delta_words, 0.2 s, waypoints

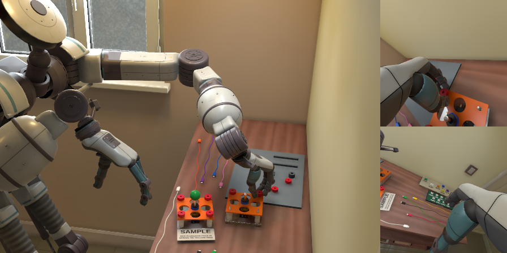R -170 740 1108, 0 100 0, 92 0 -40, 119, tips 21 -14 152, 30 130 154, 6 130 155. L 244 986 1466, 1 100 2, -79 2 -61, 14, tips 21 -42 152, 34 -77 155, 9 -77 154. Base. Camera 1059, 0 45 89, 100 -1 0

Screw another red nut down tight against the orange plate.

R right 0 tipaway 0 L left 1 up 1 away 1 cw 29 close 14t503477492i498514495m499512494 B500500500
